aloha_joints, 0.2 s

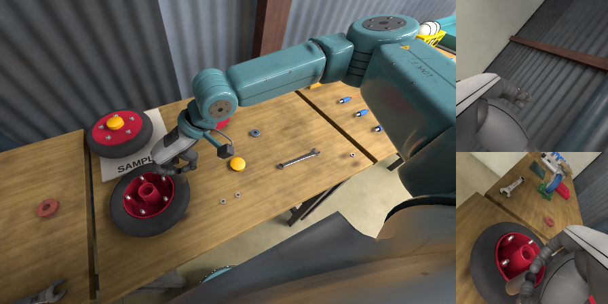R joints 95 36 -100 118 79 -45 7, 394 -20 135, 0 -1 -100, 21 98 -1, 7, tips 18 31 107, 18 61 109, 7 45 63. L joints 31 99 21 133 34 -80 145, 434 438 631, 100 -8 2, -8 -96 -26, 96, tips 15 12 123, 21 -106 124, 4 -106 125. Torso joints 309. Base. Head -25 54. Camera 134 -31 535, 53 -25 -81, -42 -91 0
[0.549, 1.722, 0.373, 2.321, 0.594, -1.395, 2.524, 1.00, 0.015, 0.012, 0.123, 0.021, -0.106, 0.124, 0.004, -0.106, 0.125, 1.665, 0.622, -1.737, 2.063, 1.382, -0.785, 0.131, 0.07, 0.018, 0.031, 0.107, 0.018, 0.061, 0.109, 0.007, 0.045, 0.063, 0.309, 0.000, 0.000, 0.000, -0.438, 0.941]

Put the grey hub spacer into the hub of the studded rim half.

[0.549, 1.721, 0.373, 2.320, 0.594, -1.393, 2.523, 1.00, 0.015, 0.012, 0.123, 0.021, -0.106, 0.124, 0.004, -0.106, 0.125, 1.645, 0.448, -1.727, 1.920, 1.336, -0.783, 0.214, 0.00, 0.018, 0.039, 0.103, 0.020, 0.050, 0.103, 0.007, 0.045, 0.063, 0.309, 0.000, 0.000, 0.000, -0.438, 0.941]
